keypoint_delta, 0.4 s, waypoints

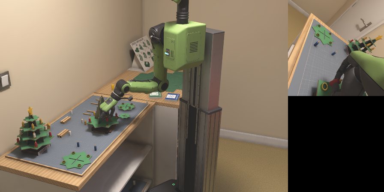R -232 839 1676, -19 97 16, -73 -3 -68, 1, tips 18 34 106, 19 57 108, 6 44 64, -10 42 57. Base. Camera 949, 0 38 92, 100 1 0

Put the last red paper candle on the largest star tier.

R503516501492499495499499501t500503499i501496498m500500500r500499501 B500500500
